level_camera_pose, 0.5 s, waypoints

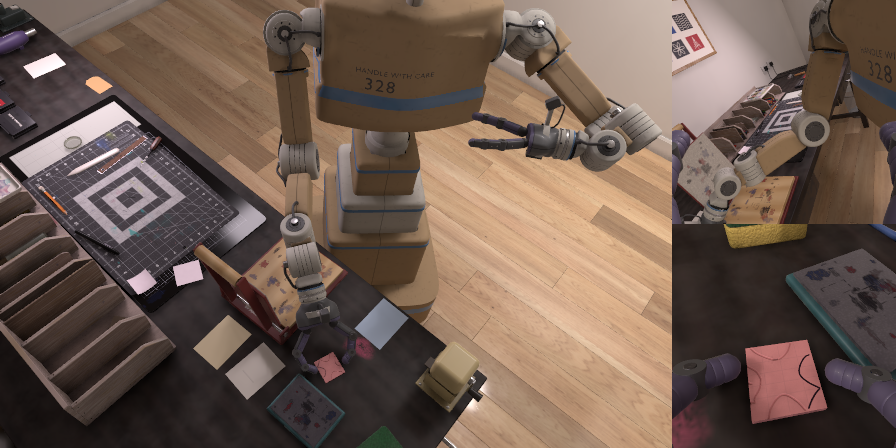R 39 1086 389, 26 57 -78, -95 0 -32, 54, tips 0 -36 136, 0 34 136. L 315 724 746, -96 7 27, 28 38 88, 126, tips 0 75 146, 0 -74 147. Camera 1101, 4 82 57, 100 -5 0
R510771347526557422405500468054t500500500i500500500 L579681437404507527528538588126t500500500i500500500

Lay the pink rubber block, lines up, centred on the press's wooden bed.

R510775347526557422405500468057t500499500i500502500
